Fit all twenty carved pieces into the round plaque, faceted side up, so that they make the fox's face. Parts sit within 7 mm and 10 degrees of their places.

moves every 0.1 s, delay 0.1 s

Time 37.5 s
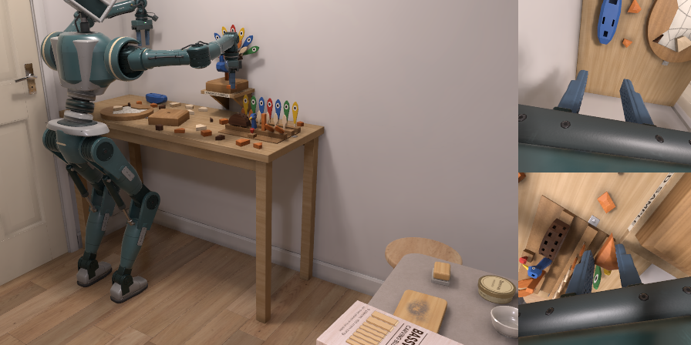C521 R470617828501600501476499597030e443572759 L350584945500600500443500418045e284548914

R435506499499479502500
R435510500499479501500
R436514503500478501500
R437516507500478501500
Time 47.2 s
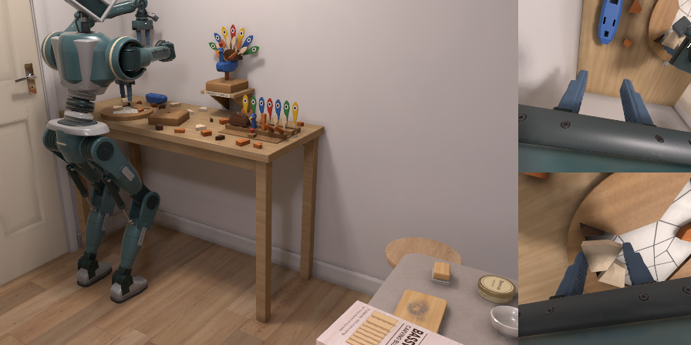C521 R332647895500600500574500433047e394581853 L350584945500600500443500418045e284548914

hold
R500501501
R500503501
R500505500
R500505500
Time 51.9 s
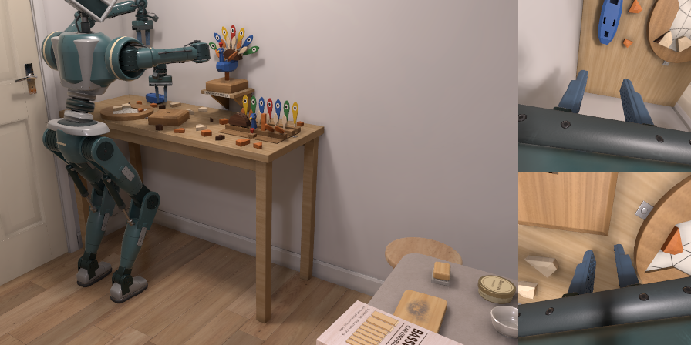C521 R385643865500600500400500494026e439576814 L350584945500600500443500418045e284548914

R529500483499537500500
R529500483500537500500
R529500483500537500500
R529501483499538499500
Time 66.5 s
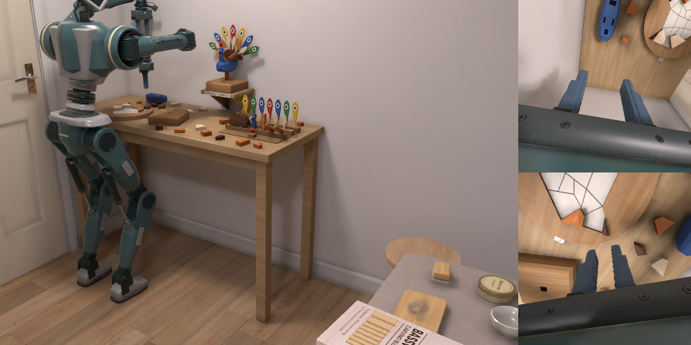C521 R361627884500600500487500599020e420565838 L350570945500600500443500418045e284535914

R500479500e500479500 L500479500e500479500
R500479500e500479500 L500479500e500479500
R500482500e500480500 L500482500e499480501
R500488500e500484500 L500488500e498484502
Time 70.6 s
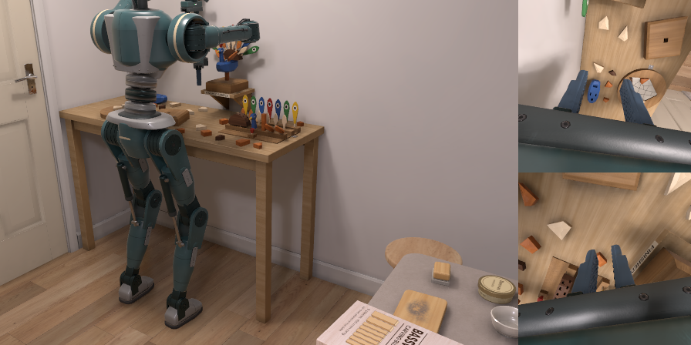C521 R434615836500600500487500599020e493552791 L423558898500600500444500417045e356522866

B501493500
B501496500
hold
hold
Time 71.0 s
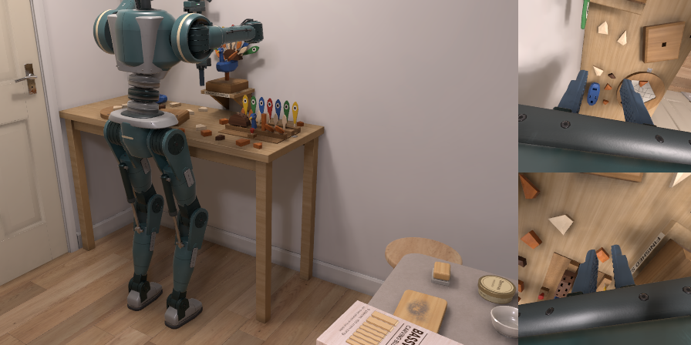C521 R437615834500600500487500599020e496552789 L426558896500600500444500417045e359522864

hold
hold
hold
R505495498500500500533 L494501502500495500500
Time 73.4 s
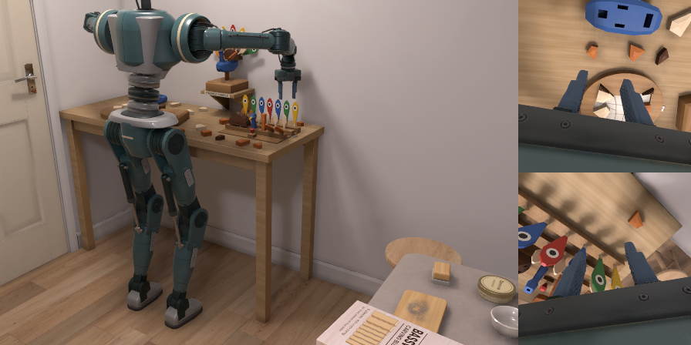C521 R538629816499600500597501523053e521557744 L345623926500600499575499434045e311549861

R535542504500522499500 L488557504e513518506
R524541503501515499500 L493549503
R514536502501508499500 L496540501
R505526502500503500500 L498528501
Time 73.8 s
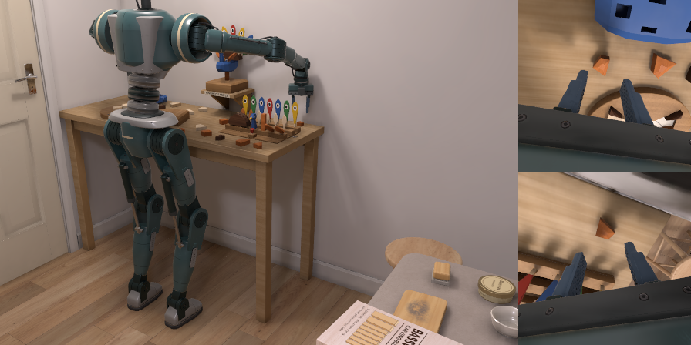C521 R551646817500600500600500495053e518566754 L341645928500600499575500434045e316557864

R501516502500501500500 L499519500
R500507501 L500509501
hold
hold
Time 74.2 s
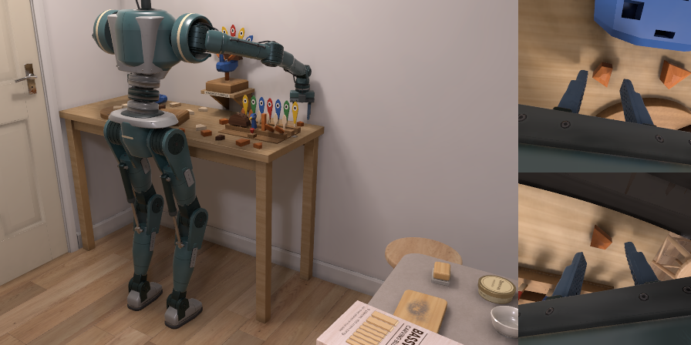C521 R552652817500600500600500493053e516570757 L340652928500600500575500434045e320562864

hold
L498504500
L497508500
L498510501
L499510501
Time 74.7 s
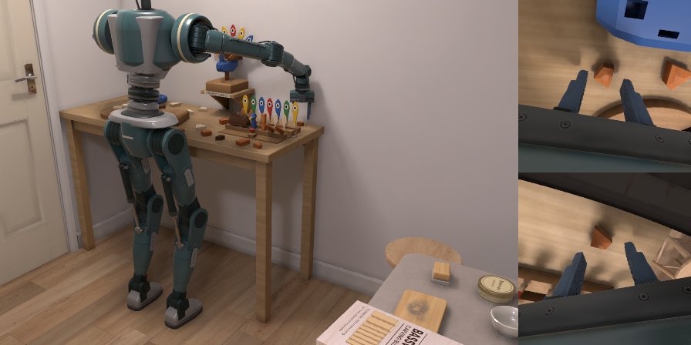C521 R552652817500600500600500493053e516570757 L340654928500600500575500434045e320563865

L499507501
L499505500
L500502500
L500501499500500500477
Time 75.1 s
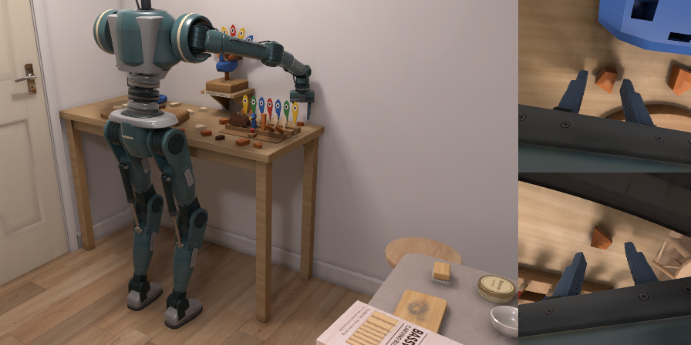C521 R552652817500600500600500493053e516570757 L339657928500600500575500434045e322565865

L500500500
hold
hold
hold
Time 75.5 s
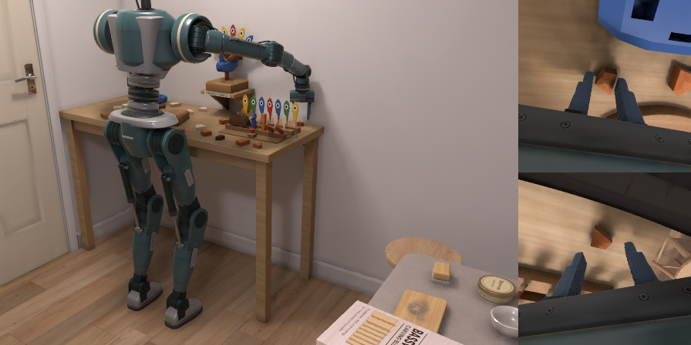C521 R552652817500600500600500493053e516570757 L339657928500600500575500434025e322565865

hold
L500499500
L500492499
L500484498500502500500
L498474490501508500500
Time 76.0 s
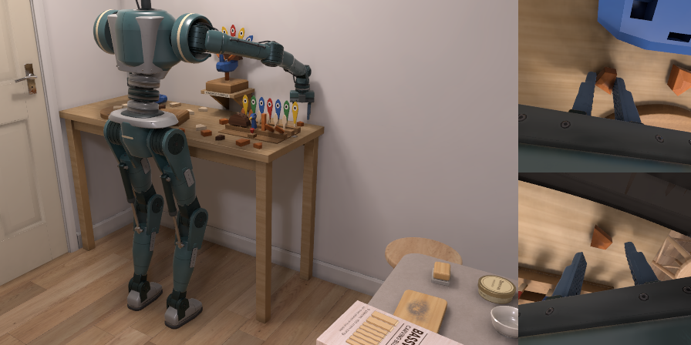C521 R552652817500600500600500493053e516570757 L340656928500600500575500434024e321564865

L497469480501515500500
L494471467500524500500
L492479458499531500500
L492487455499535500500
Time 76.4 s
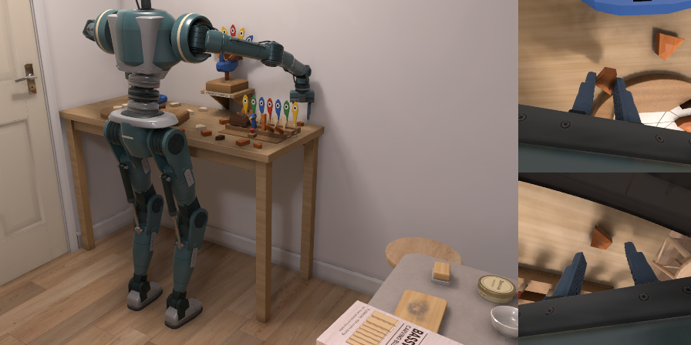C521 R552652817500600500600500493053e516570757 L338644920500600501559501420024e308556859

L492492454500535499500
L492495453500535499500
R500500500 L492498453499535500500
L492501455499535500500
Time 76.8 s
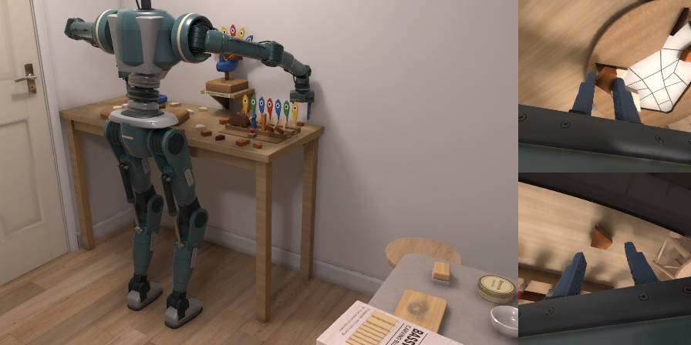C521 R552652817500600500600500493053e516570757 L334641901500600501513501401024e292554846

L492504457500533500500
L493508463500528500500
L495511470499522500500e491502482
L497513482499514500500e495503491
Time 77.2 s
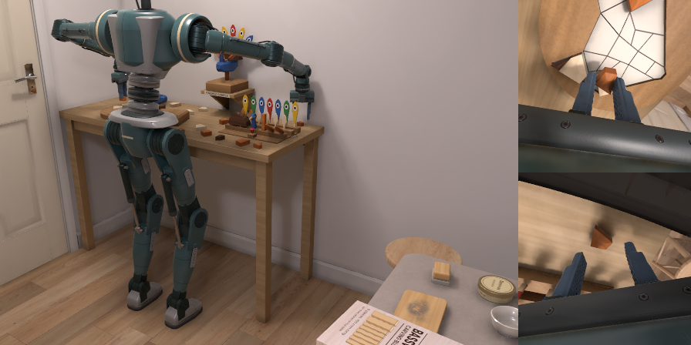C521 R552652817500600500600500493053e516570757 L331642883500600501466501406024e283554834

L499511492
L500507497499502500500
L500503499
hold
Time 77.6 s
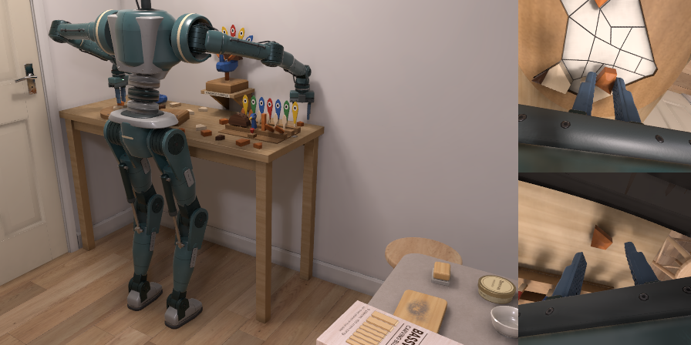C521 R552652817500600500600500493053e516570757 L330647878500600500454500411024e282555832

hold
hold
L498500502500499500500
L496501503
L495502503
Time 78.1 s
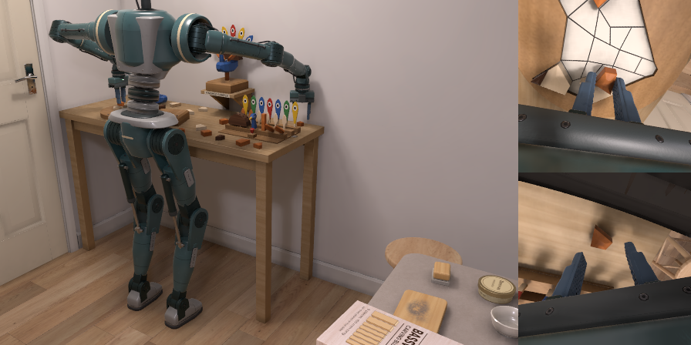C521 R552652817500600500600500493053e516570757 L329647878500600500454500411024e282555832

L497503501
L499505500
L500506500
L500506500
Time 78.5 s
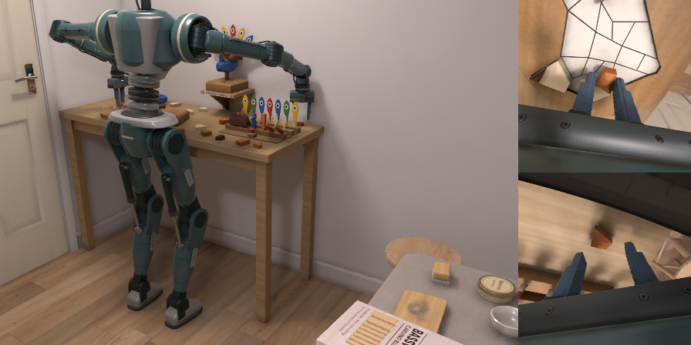C521 R552652817500600500600500493053e516570757 L328648879500600500454500411024e282555832

L500506500
L500506500
L500505500
L500505500
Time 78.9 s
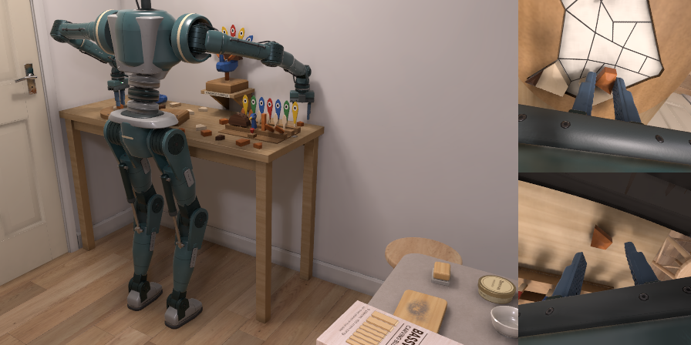C521 R552652817500600500600500493053e516570757 L328651879500600500454499411024e283555834

L500506500
L499504500
L499502501
hold
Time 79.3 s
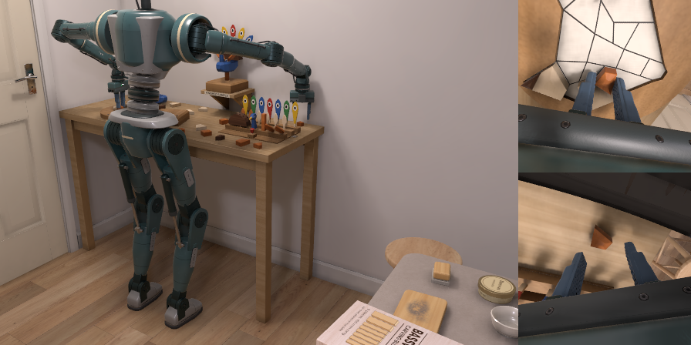C521 R552652817500600500600500493053e516570757 L328653879500600500454500411024e284555835

hold
hold
L500500500500500500508
hold
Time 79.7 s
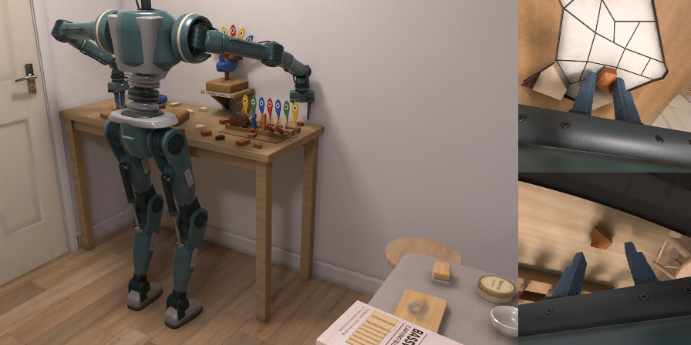C521 R552652817500600500600500493053e516570757 L328653879500600500454500411026e284555835

hold
hold
L500499500
L500497500
L500493500501500500534
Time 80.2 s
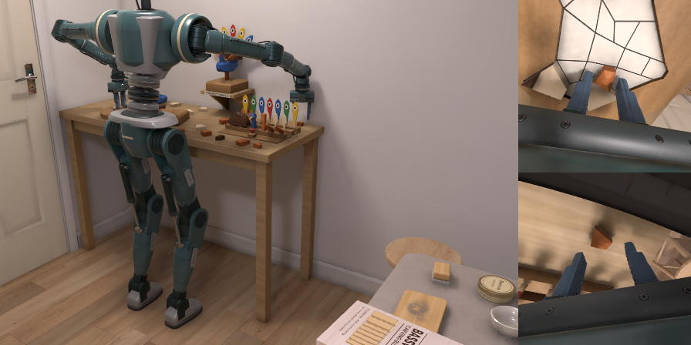C521 R552652817500600500600500493053e516570757 L328653879500600500454500411032e284555835

L500491499501499500500
L507489495500496500500
L521488488500489500500
L534490479500482500500
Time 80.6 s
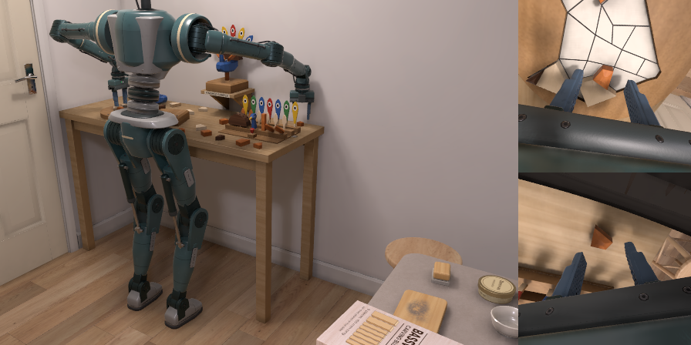C521 R552652817500600500600500493053e516570757 L330649877500600500458500409061e282555833

L544493471500477500500
L549496465499473500500
L550498463499471500500
L549499462500471500500
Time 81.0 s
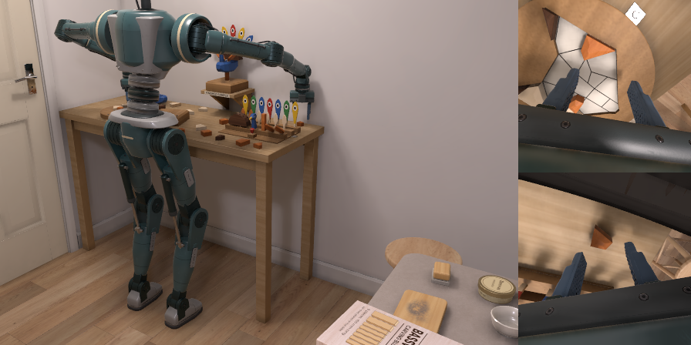C521 R552652817500600500600500493053e516570757 L349646865500600500492500400066e286555838

L548500461500471500500
L548500459500471500500e540507538
L547500458500470500500e546510538
L545500458500470499500e552514534
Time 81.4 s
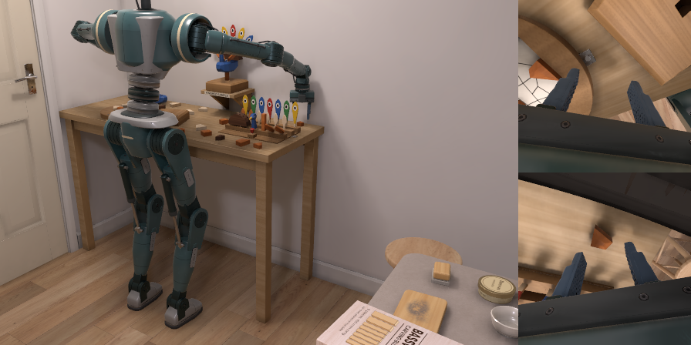C521 R552652817500600500600500493053e516570757 L369646848499600501532501405066e299557853

L544500456499470499500
L543500455499470500500
L542500453500470500500
L540500453500471500500
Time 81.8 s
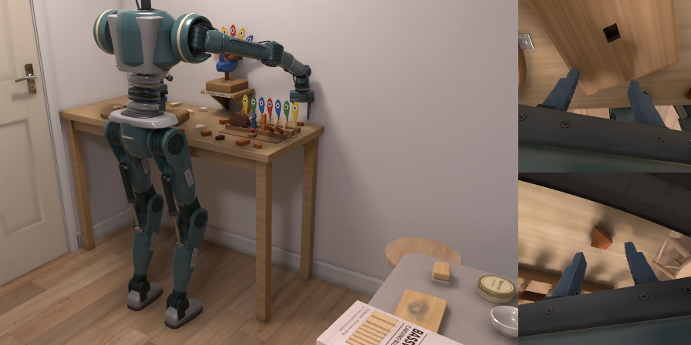C521 R552652817500600500600500493053e516570757 L388646829500600500569500427066e324566865

L539501452500471500500e568535500
L538502452500471500500e567536491
L537503451500471500500e563537482
L533506453499473499500e554536475
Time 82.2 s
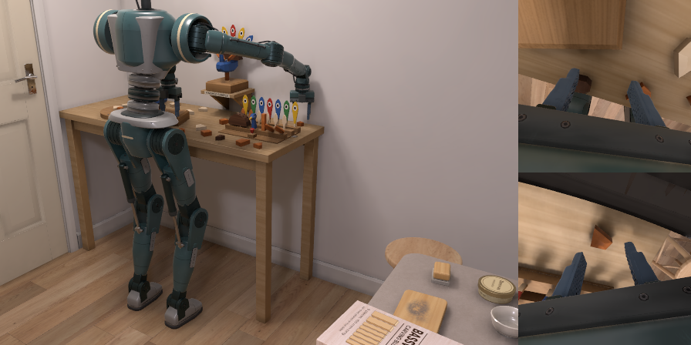C521 R552652817500600500600500493053e516570757 L404647808499600501592501461066e352581866

L527509460500478499500
L520511470500484500500
L511511482499491500500
L504509493499496500500
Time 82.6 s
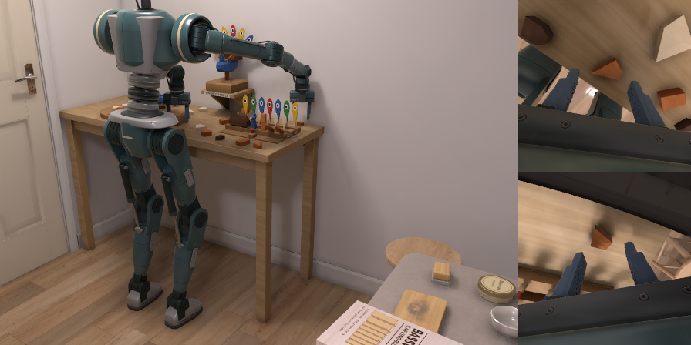C521 R552652817500600500600500493053e516570757 L415650792499600500599501489066e371594855

L501505498
hold
hold
hold
L499505501
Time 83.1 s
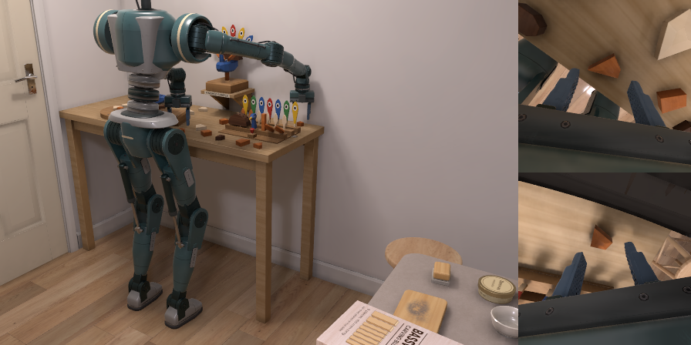C521 R552652817500600500600500493053e516570757 L415652791500600500600500491066e372596853

L499510500500499500500
L499512500
L499511500
L499509500
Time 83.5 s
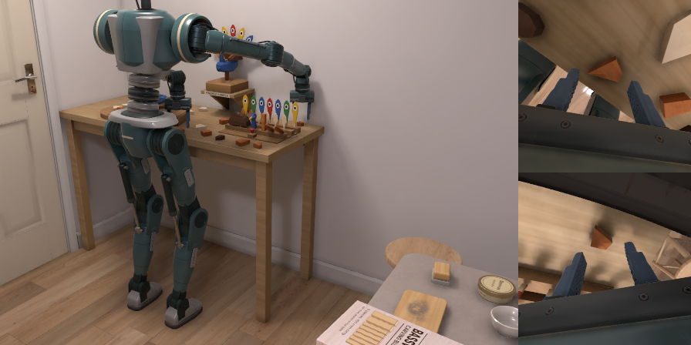C521 R552652817500600500600500493053e516570757 L415656791500600500600500492066e371598853

L500506500
hold
L500500500500500500477
L500500500
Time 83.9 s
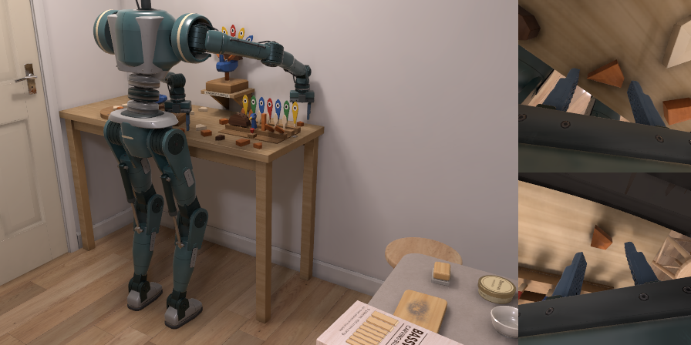C521 R552652817500600500600500493053e516570757 L415658791500600500600500492066e370598852

hold
hold
hold
hold
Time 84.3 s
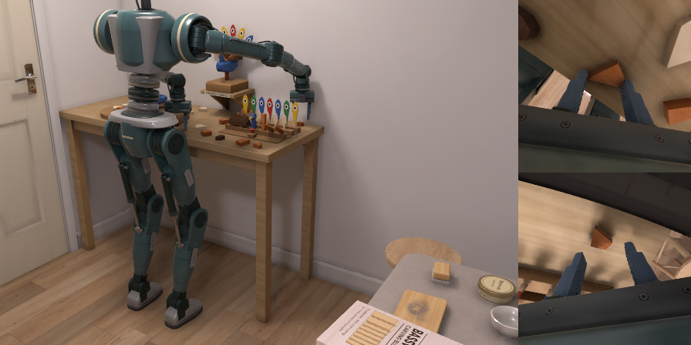C521 R552652817500600500600500493053e516570757 L415658791500600500600500492046e370598852

L500498500
L500491500
L499483502
L493474511
L485470523500499500500e481478520
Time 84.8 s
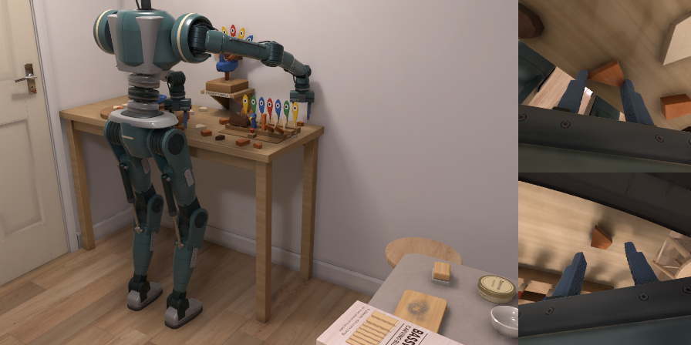C521 R552652817500600500600500493053e516570757 L415655792500600500600500492046e370597853

L476474537501498500500e463472526
L469481546501498500500e446470525
L465488550500498500500e433468520
L464492550500498500500e428467512
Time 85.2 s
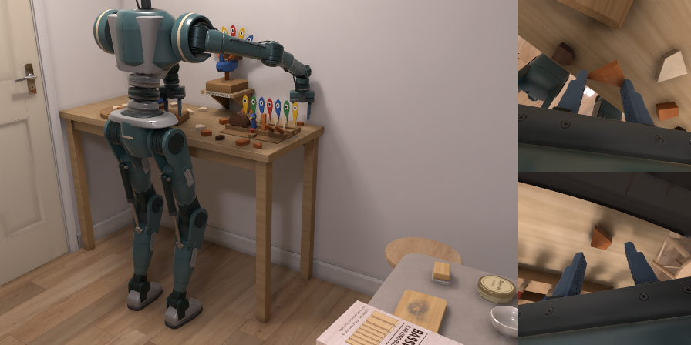C521 R552652817500600500600500493053e516570757 L405644806500600500600500494046e356587863

L462496549500498500500e427468501
L461497549500498500500e428469491
L460498548500498500500e431468484
L459499548501498501500
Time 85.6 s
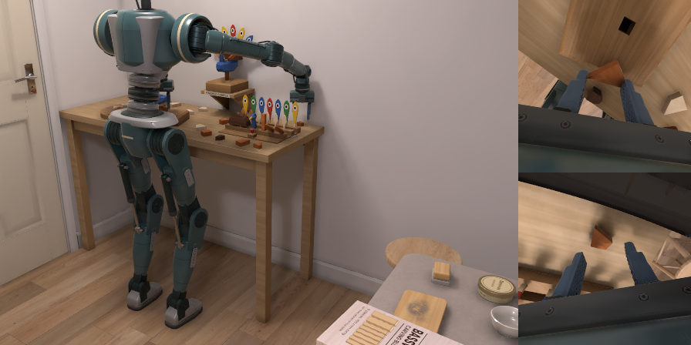C521 R552652817500600500600500493053e516570757 L390642827500600500600500497046e325573864

L457500547501497501500
L457500545
L456500545500498500500
L455500544500498500500
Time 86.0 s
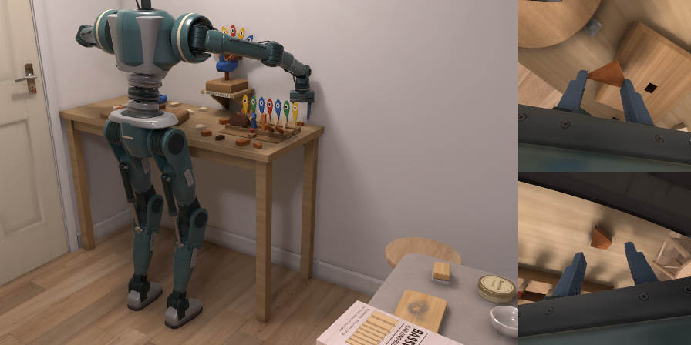C521 R552652817500600500600500493053e516570757 L372641847500600500600500501046e300562853

L454500543500498500500
L453500542501498501500
L452501540501498501500
L451501539500498500500
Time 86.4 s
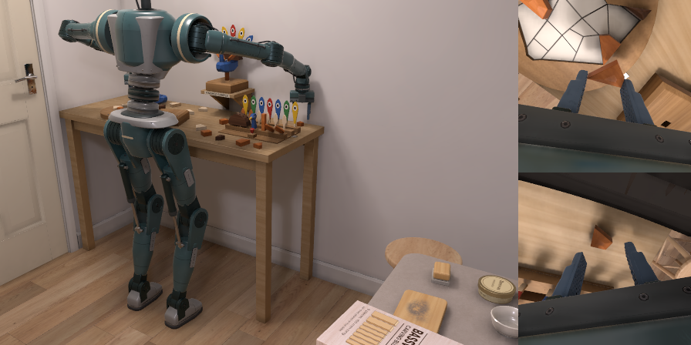C521 R552652817500600500600500493053e516570757 L353641865500600500600500504046e288555841

L451502538500498500500
L452504536500498500500
L458507531
L466510524500499501500
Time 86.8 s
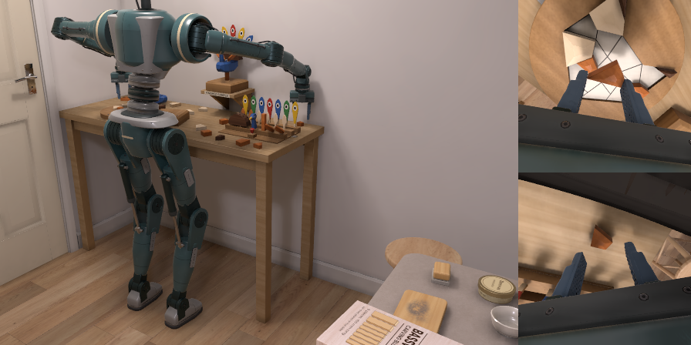C521 R552652817500600500600500493053e516570757 L332642881501600500600499507046e284552835

L479513514
L490513506
L497508502501500500500
hold
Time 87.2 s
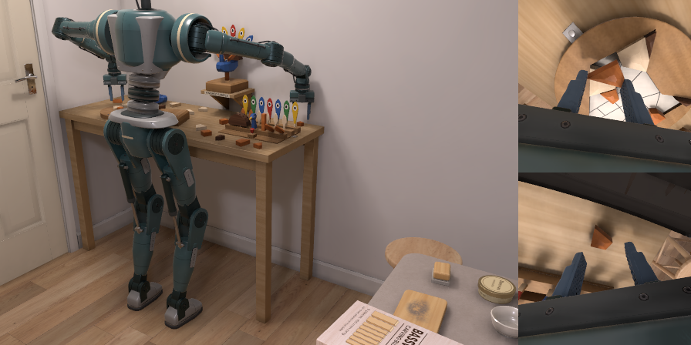C521 R552652817500600500600500493053e516570757 L322647888500600499600500508046e284553836

hold
hold
L501501500
L501503500
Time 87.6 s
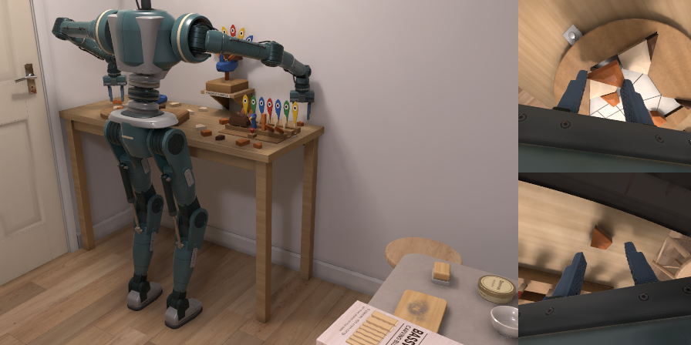C521 R552652817500600500600500493053e516570757 L322648889500600500600500508046e284553836

L501505500
L500506501
L500506501
L500506500
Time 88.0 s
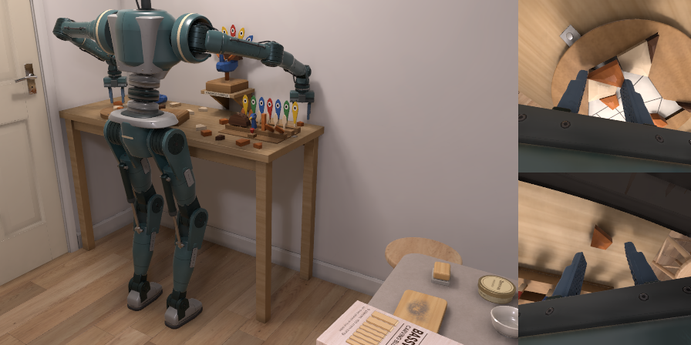C521 R552652817500600500600500493053e516570757 L322650889500600500600500508046e285553837

L501505500
L502503499
L502503499
L501503499
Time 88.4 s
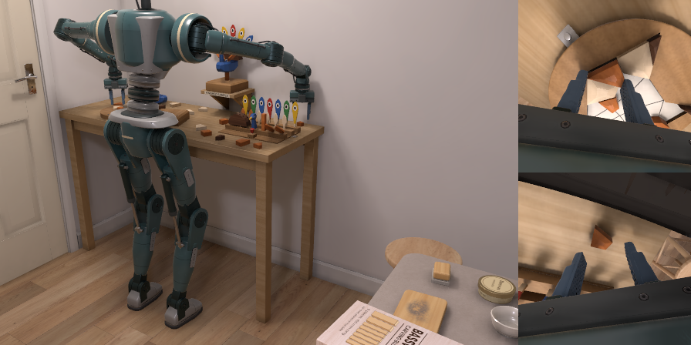C521 R552652817500600500600500493053e516570757 L323652888500600500600500508046e286554838

L500503500
L500503500
L500503500
L499502501
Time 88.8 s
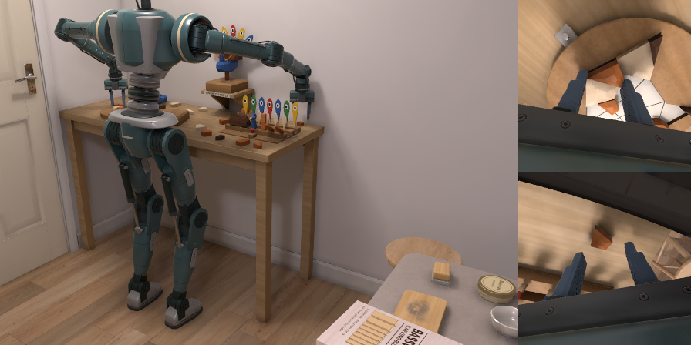C521 R552652817500600500600500493053e516570757 L323653888500600500600500508046e286554838

L499501501
hold
hold
L500500500500500500508
hold
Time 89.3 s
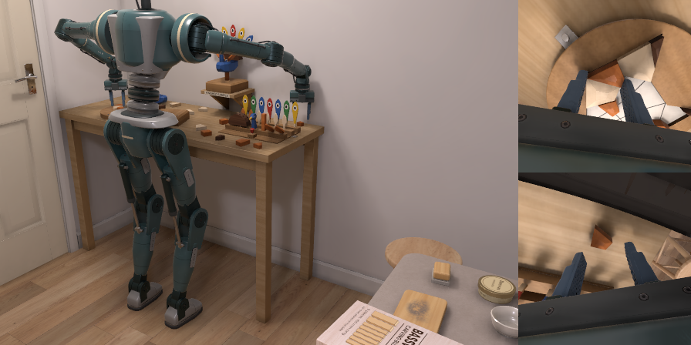C521 R552652817500600500600500493053e516570757 L322653889500600500600500508046e286555838

hold
hold
L500499500
L500496500
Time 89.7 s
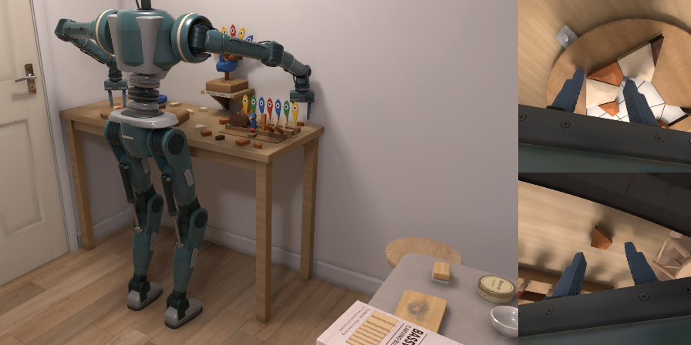C521 R552652817500600500600500493053e516570757 L322653889500600500600500508054e286555838

L500493500500499500504
L501491500
L509490499500498500500
L523489497500496500500
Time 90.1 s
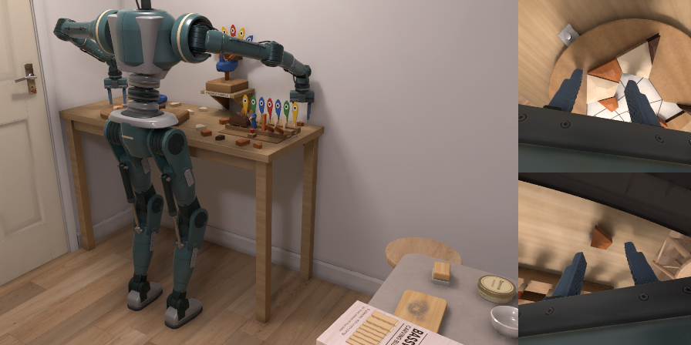C521 R552652817500600500600500493053e516570757 L323650889500600500600500509058e285554837

L539491495500493500500
L551493494500490500500
L557496493500489500500
L560498493500488500500e524509528
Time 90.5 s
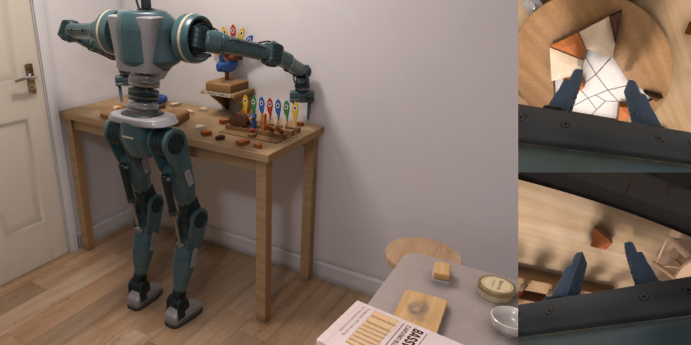C521 R552652817500600500600500493053e516570757 L340647886500600500598500521058e288556841

L559499493500488500500
L560498494500488500500
L559501492499488500500
L559501493500488500500
